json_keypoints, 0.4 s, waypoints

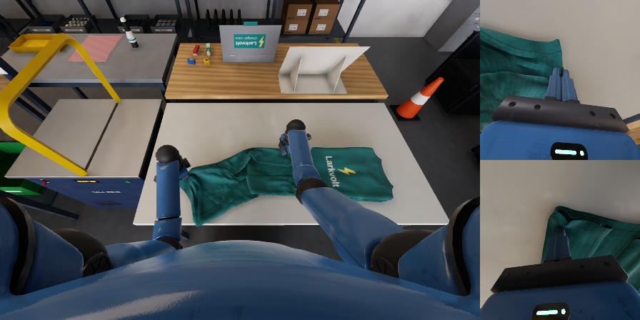R 624 -237 17, 9 0 -100, -94 -34 -8, 0. L 466 258 70, 13 0 -99, 82 57 11, 5. Base. Head 0 60. Camera 96 0 846, 50 0 -86, 0 -100 0
{"right": {"points": [613.8, -236.6, 136.4, 633.6, -233.3, 17.7, 614.9, -240.1, 16.1]}, "left": {"points": [450.6, 258.1, 188.8, 476.7, 265.2, 71.3, 456.2, 251.0, 68.5]}, "base": [0.0, 0.0, 0.000], "head": [0.002, 1.046]}

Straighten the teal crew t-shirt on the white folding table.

{"right": {"points": [613.8, -236.7, 133.0, 635.4, -232.7, 14.5, 613.1, -240.8, 12.5]}, "left": {"points": [494.2, 279.1, 185.6, 517.1, 283.5, 67.4, 499.0, 275.2, 65.3]}, "base": [0.0, -0.1, 0.000]}
